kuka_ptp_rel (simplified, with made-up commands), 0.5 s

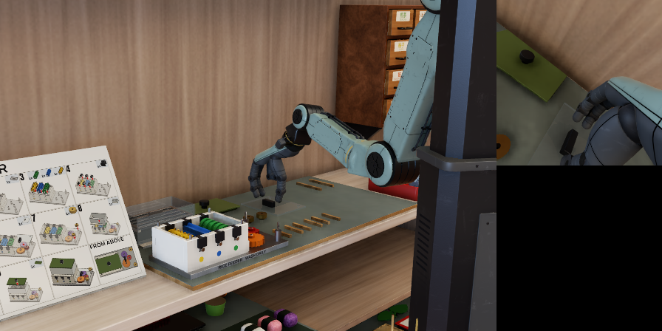R joints -18 16 89 10 -69 -17, 635 231 53, 0 0 -100, 83 56 0, 54, tips 20 20 149, 30 93 150, 8 92 150, -13 48 80. Torso joints 701. Base. Camera -1117 628 579, 95 -18 -24, -19 -98 1

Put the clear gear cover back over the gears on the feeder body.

PTP_REL {A1 -0.01, A2 -0.17, A3 -2.00, A4 0.15, A5 2.14, A6 -0.41}
GRIP(52.0)
SET_index({index_x -0.1, index_y -2.5, index_z 0.0})
